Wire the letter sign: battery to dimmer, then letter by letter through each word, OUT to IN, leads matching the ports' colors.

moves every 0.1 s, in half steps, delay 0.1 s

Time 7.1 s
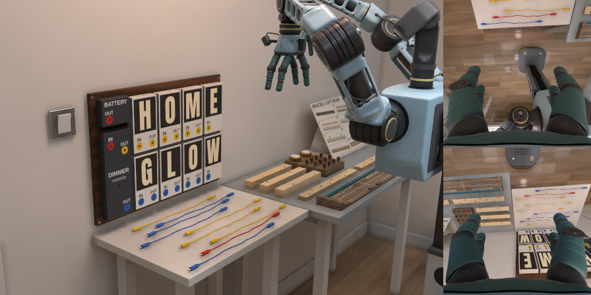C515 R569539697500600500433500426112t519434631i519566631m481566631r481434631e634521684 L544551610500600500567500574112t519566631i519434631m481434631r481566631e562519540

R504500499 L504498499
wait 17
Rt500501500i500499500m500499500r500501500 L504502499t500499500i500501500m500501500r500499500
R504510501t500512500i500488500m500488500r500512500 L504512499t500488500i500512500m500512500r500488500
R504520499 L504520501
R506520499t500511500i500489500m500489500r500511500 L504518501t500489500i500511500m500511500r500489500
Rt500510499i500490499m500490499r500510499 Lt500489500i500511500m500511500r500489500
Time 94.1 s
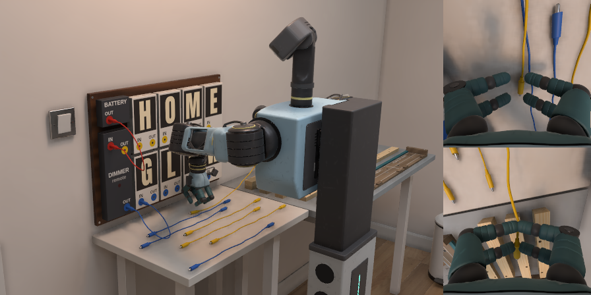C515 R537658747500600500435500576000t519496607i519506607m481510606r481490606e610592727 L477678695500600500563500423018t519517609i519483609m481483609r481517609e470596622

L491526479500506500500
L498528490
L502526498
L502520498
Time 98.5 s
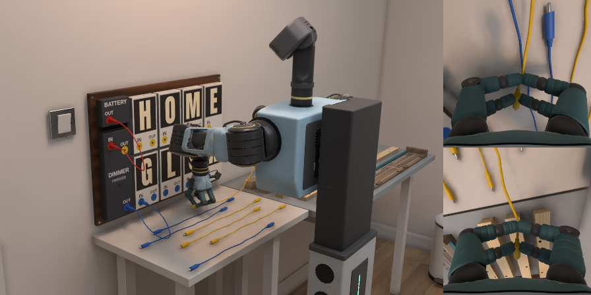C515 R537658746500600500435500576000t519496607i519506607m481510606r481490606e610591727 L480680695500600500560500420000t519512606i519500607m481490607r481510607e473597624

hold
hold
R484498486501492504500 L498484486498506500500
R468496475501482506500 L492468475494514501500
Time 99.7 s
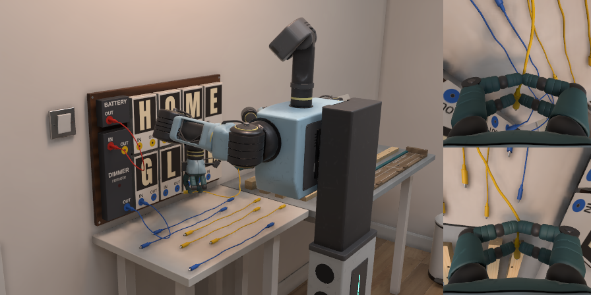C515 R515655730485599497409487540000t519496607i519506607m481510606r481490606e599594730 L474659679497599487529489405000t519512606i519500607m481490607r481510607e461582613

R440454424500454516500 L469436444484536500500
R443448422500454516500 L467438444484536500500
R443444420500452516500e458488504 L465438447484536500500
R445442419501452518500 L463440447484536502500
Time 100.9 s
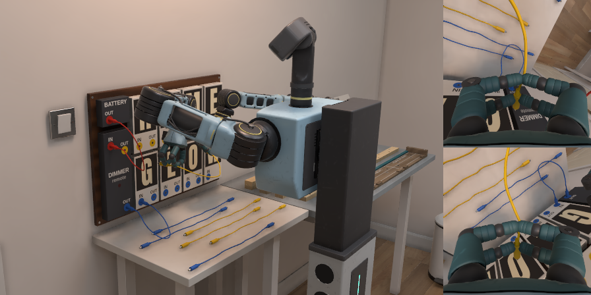C515 R485628690467591476417460461000t519496607i519506607m481510606r481490606e572590729 L455627652480593469468464412000t519512606i519500607m481490607r481510607e453564594

R441456446501454518500 L447456472484534500500e501478482
R438466463500456516500 L439468487484534500500e510472496
R439480483500460514500 L432480505486532502500e512480512
R443490497500466512500 L434492516488526502500e511494521
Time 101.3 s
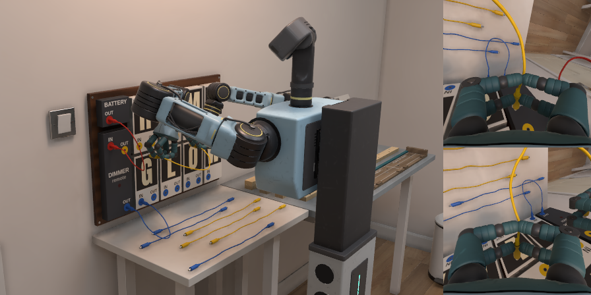C515 R474621681466588467435453441000t519496607i519506607m481510606r481490606e561590725 L445620648473590466451457424000t519512606i519500607m481490607r481510607e454560591

R462496502500478510500 L454498515492518503500
R482498501 L477500510
R496498499501496504500
hold
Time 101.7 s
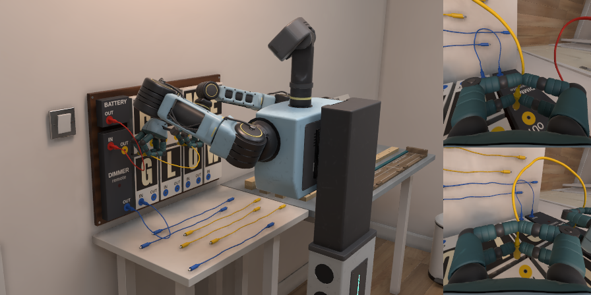C515 R467620681466586463445450433000t519496607i519506607m481510606r481490606e557590723 L437620650469588465444453432000t519512606i519500607m481490607r481510607e455560594

hold
hold
R502500500
hold
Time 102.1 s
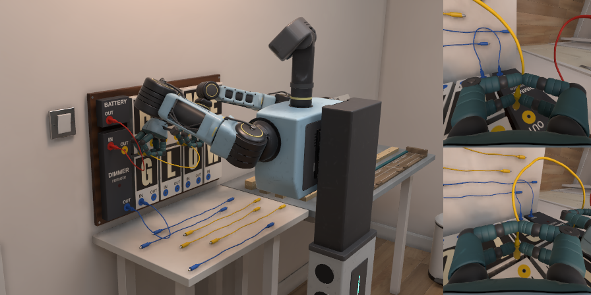C515 R467620681466586463446450433000t519496607i519506607m481510606r481490606e557590723 L438620650468588465444453432000t519512606i519500607m481490607r481510607e455560594

L504500499
R504498499
hold
hold
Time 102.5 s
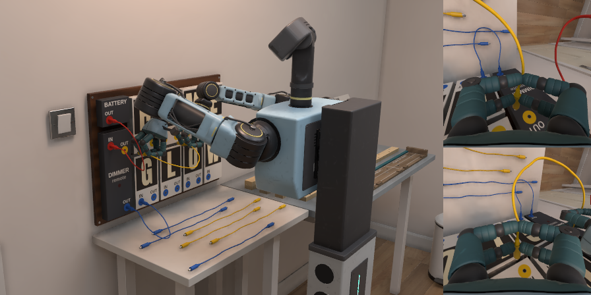C515 R467620681466586463446450433000t519496607i519506607m481510606r481490606e558590723 L438620651468588465445453432000t519512606i519500607m481490607r481510607e455560594

hold
L489496494502496500500
L476494490504492501500
R502500498 L468492487505490503500
L468492487505490503500
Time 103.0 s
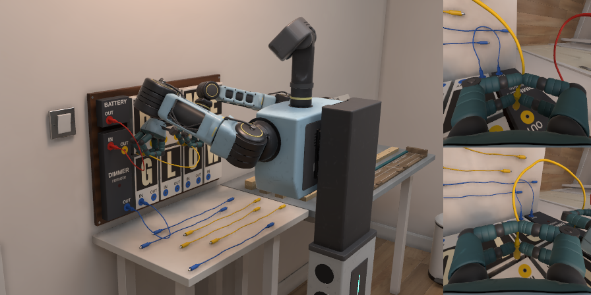C515 R467620681466586463446450433000t519496607i519506607m481510606r481490606e558590723 L435619650469588465447453429000t519512606i519500607m481490607r481510607e454560593

L473492494
L478494501502496502500
L485498506
L487498508
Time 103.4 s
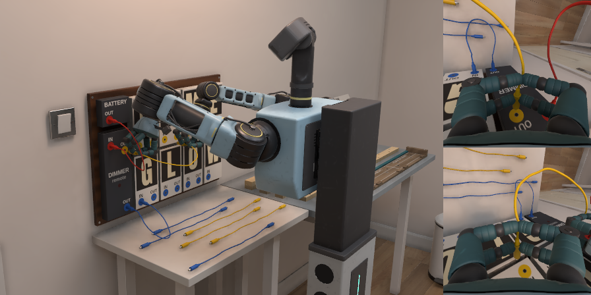C515 R467620681466586463446450433000t519496607i519506607m481510606r481490606e558590723 L430618649469589465450454427000t519512606i519500607m481490607r481510607e454561592

L487498510500500502500
L487498510501502504500
L487500510503502504500
L485500510503502506500m500521480
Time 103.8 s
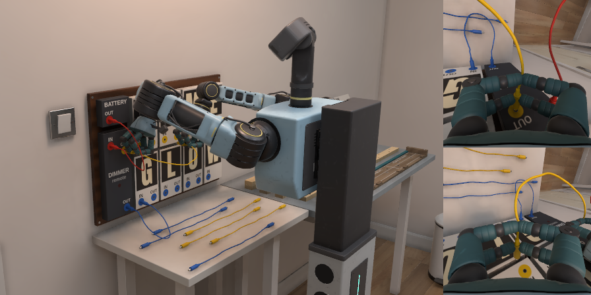C515 R467620681466586463446450433000t519496607i519506607m481510606r481490606e558590723 L428618651468588466450454427000t519511606i519501606m481490607r481510607e454561594

L482502513503502504500
L478502516503502504500
L482502515
L484502513i500517481
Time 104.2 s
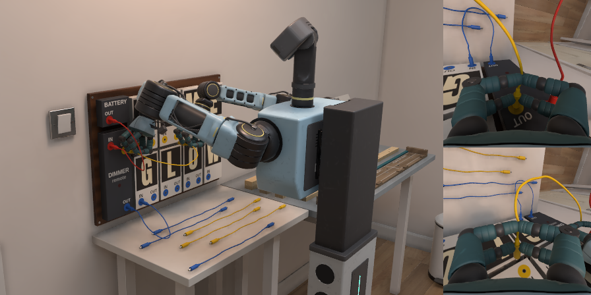C515 R468619681466586463446450433000t519496607i519506607m481510606r481490606e557590723 L426618652466588467451454427000t519512606i519501606m481490608r481510607e455562596

Lm500520480r500480481
Lt500488492i500516484m500518483r500481483
Lt500488491i500516483m500519482r500481482
Lt500489492m500518483r500481483
L494502503t500490493i500514486m500516486r500483486
L502500498t500492495i500512489m500514489r500485489
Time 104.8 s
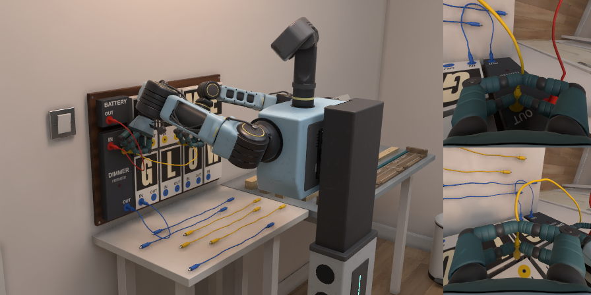C515 R468620681466586463446450433000t519496607i519506607m481510606r481490606e557591723 L426618653465588468450454427000t518512606i519501607m481491607r481509607e455562595

L505500495t500493495i500509490m500513490r500487490
Lt500498499i500499497m500505496r500495496
L503500495t500504501i500486501m500495500r500505500
Lt500506502i500482502m500491501r500508501
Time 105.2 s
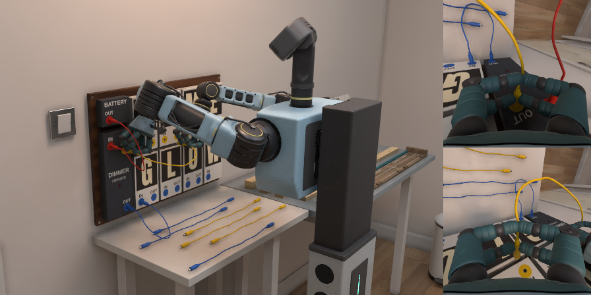C515 R467620682466586463446450433000t519496607i519506607m481510606r481490606e557590723 L426618653465588468451454426000t518512607i519499607m481490608r481510608e454561594

Lt500507503i500483503m500491502r500509502
Lt500504502i500490502r500508502
Lm500497501r500503501
Li500499500
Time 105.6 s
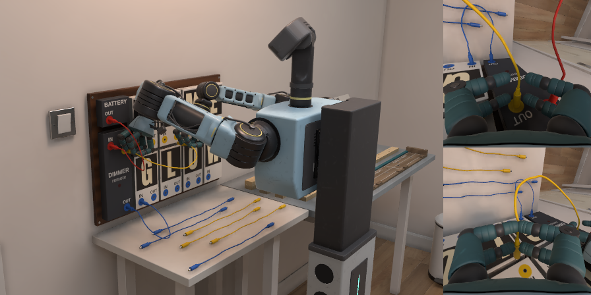C515 R467620681466586463446450433000t519496607i519506607m481510606r481490606e558590723 L426618652466588468451454426020t518518609i519482609m481482609r481519609e454561594

L504494499t500506500i500494500m500494500r500505500
L507488503
L513476506e510486511
L523462507
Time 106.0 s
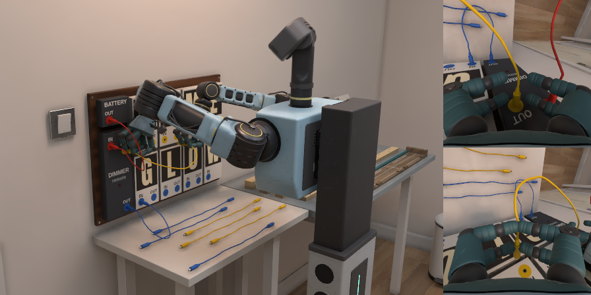C515 R467620681466586463446450433000t519496607i519506607m481510606r481490606e558590723 L427617653466588468450454426029t518523609i519478609m481477610r481523609e455561595

L543454487502496500500
L568454453504490499500e499466456
L583458422506486499500e501450427
L594462402506482499500e503450415
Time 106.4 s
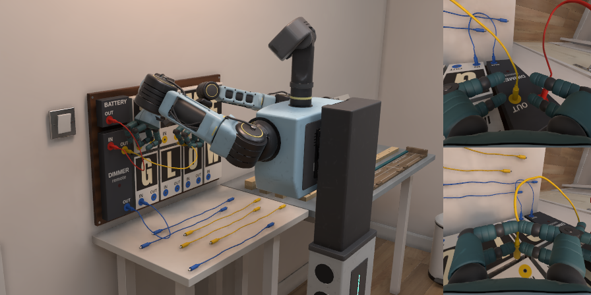C515 R467620682466586463446450433000t519496607i519506607m481510606r481490606e558590723 L435610649466589468453455424032t518524609i519476609m481476610r481524609e456554588

R495498491 L597468396506478499500t500495500i500505500m500504500r500495500e504462410
R481500481 L599476396508474497500e502476411
R463500467 L595486394508470497500t500495500i500505500m500505500r500495500e500490411
R446500454 L586498391510468496500t500498500i500502500r500498500e500500407
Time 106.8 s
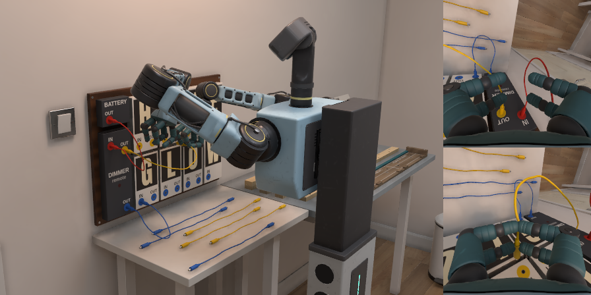C515 R466620680466586463446450433000t519496607i519506607m481510606r481490606e554590722 L451605632470590469463459417024t518520609i519480609m481478609r481520609e456548572

R437500445 L569514386510468496500t500496498i500506497m500507497r500494497e499514401
R434500437502500500500 L547530383510468496500t500498500i500502500m500503500r500498500
R434500439 L525540385508470497500t500496498i500506497m500506497r500494497
R438500443500502500500e439484445 L508546394508474497500t500500501i500499501m500500501r500500501
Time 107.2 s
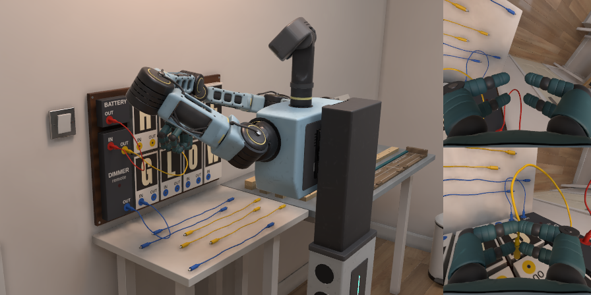C515 R455620670467587463446450432000t519496607i519506607m481510606r481490606e542589713 L462608613476592470478465409017t518517608i519484608m481483608r481516608e456553553

R453498457 L502540419506480497500i500499501r500501501
L501524453
hold
R502498502
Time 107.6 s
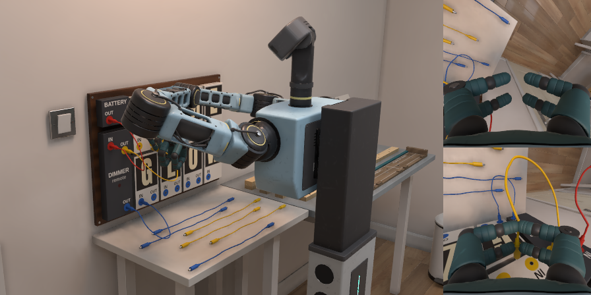C515 R447620663467587463445451433000t519496607i519506607m481510606r481490606e537587708 L462614600481594471487469406017t518517609i519483609m481484609r481517609e457560542

hold
hold
hold
hold
